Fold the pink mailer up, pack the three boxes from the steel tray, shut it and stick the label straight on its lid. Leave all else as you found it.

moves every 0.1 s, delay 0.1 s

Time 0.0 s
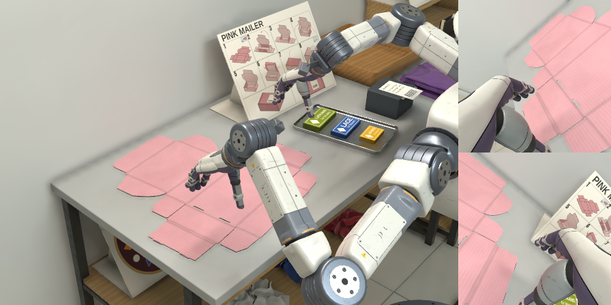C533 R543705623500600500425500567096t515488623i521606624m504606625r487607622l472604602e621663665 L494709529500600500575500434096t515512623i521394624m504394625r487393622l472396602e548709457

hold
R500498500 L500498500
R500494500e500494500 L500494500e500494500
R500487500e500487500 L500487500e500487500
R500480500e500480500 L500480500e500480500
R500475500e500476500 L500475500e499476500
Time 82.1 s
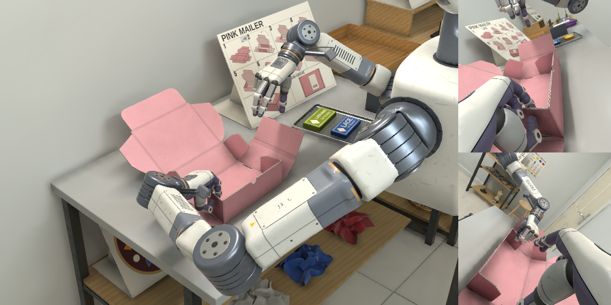C533 R526696602479594473443466425096t515488623i523603625m506605626r490540566l478539559e617699632 L491734551541589521469535412000t515462601i519447608m507454563r490457557l479459552e499688451

hold
Ri499504499m500489500
Ri496504498m499461491
Ri493503498m499444468
Ri494501499m500455453
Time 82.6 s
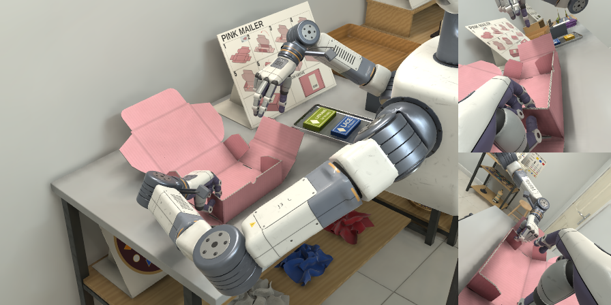C533 R526696602479594473443466425088t515488623i520605624m505577620r490540566l478539559e617699632 L491734551541589521469535412000t515462601i519447608m507454563r490457557l479459552e499688451

Rm501479462
hold
Rm501499494
Rm500500498
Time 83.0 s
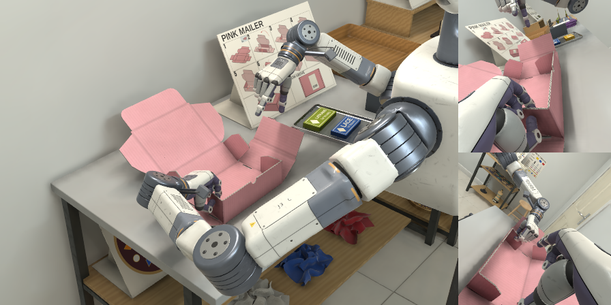C533 R526696602479594473443466425072t515488623i516606624m506543576r490540566l478539559e617699632 L491734551541589521469535412000t515462601i519447608m507454563r490457557l479459552e499688451

R494502503501500499500t500507502i499488502 L502514500
R478503510508502498500t500512502i499482498 L500509501499500500500
R462505518515503496500t500511501i500484495 L497504501t504492498i503515490
R452506521519504496500t500510498i501486484 L497504502500500500500t501498499i501505497m500501500
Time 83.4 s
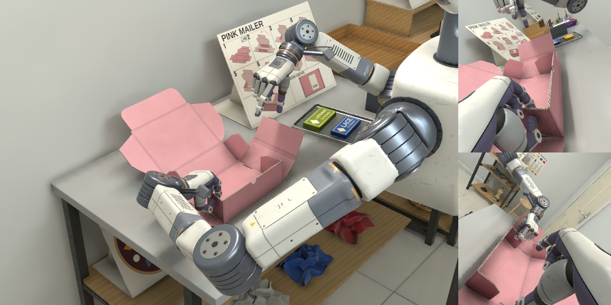C533 R521697604480596480441472424055t515497625i515589624m506544574r490540566l478539559e610696633 L491734551541589521469535412000t514462601i519447608m507454563r490457557l479459552e498688451

R454508521519504496500t500509494i501489486 L498501502t500501500i500499500m500499501
R464511517516504497500t500510488i501490491 L500490501t500504501i500497500m500499501e497493498
R475517513512503498500t501511484i501491497 L500477501t499506502i499496500e495487495
R487523507t501512488i501494499 L500466501t499517503i497479498m500501505r500501502l500501502
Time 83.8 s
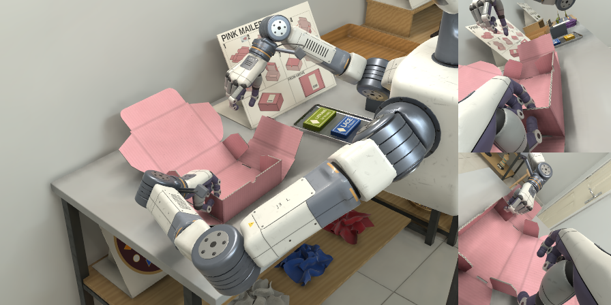C533 R505701612485599503437493423033t515510616i516574608m506544574r490540566l478539559e597688632 L490731551541589521469535412000t514464602i519445608m507454564r490457557l479459552e497685451

R495528502t501511494i500496500 L501466501t499519511i496471507r500502507l500502506
R499530500t500503500i500498500 L501470503499500502500t501521518i497471517m500501505
R500528499t500503499i501493498m500500498r500500499l501500499 L500476507498501505500t499518517m500501505r500501503l500501502
R500518500i500500499m501500500r500500501l501500500 L501487514495502510500t502511510r500500502l500500502
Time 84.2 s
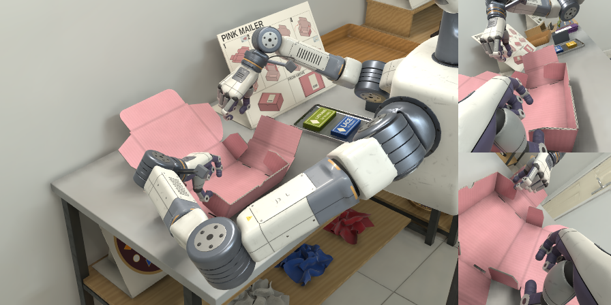C533 R503711614486599506436496423020t516521608i517569608m506543574r490540566l478539559e599692630 L490719552539590520468534412039t514487618i515411622m507455569r490459563l478461557e495681450

Rt501504499i500502500m500500501 L503495521493502514500t501504503m500501504r500500502
Rm500500501r500500501l500500501 L504500525492502516500t501502501
L503501526492502517500t501502500r500500502l501500501
L503502525492503518500t500502500l501500501
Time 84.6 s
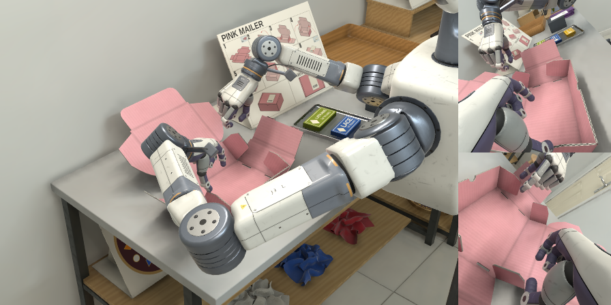C533 R503714614485599507436496423016t517525607i517569607m506543574r490540566l479539560e599693630 L491717560523597510461519410048t515495624i515409625m507456574r490460565l478461558e491677459

L503503523493503517500e491489527
L503510519495502514500e494493522
L501518513496501509500
L501527506498500505500
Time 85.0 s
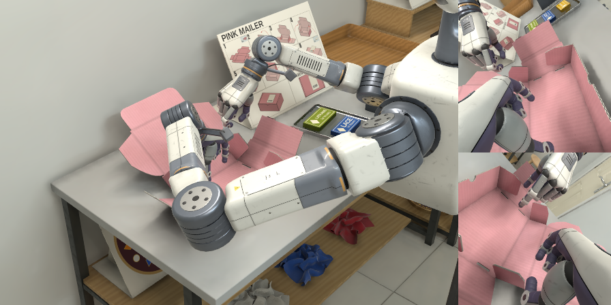C533 R503714614485599507436496423016t517525607i517569607m506543574r490540566l479539560e599693630 L491719568503600501456502410049t515497624i515409625m507456574r490460566l479461559e489675468

L500531502
L500534500
L500534500
L500531499
